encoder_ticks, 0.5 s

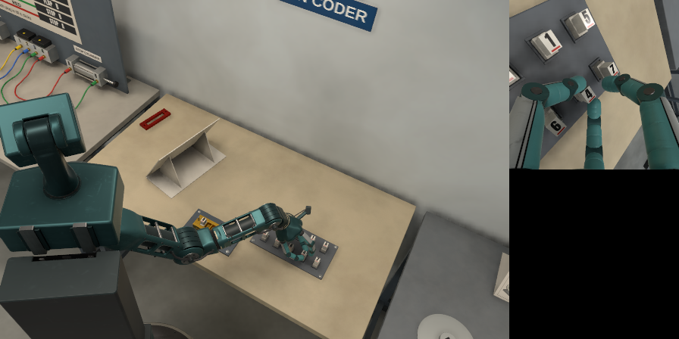R joints 74 34 68 9 -65 98, 192 -602 48, -38 -54 -75, -92 20 33, 24, tips 0 -20 153, 17 10 153, -18 10 152. Torso joints 716. Base. Camera -526 -262 1343, 64 -12 -76, -11 -99 7
2888,2435,2818,2150,1314,3160,24,0,-20,153,17,10,153,-18,10,152,716,0,0,2048

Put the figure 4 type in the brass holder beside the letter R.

2888,2435,2816,2152,1316,3159,0,0,-12,150,10,5,150,-12,6,149,716,0,0,2048
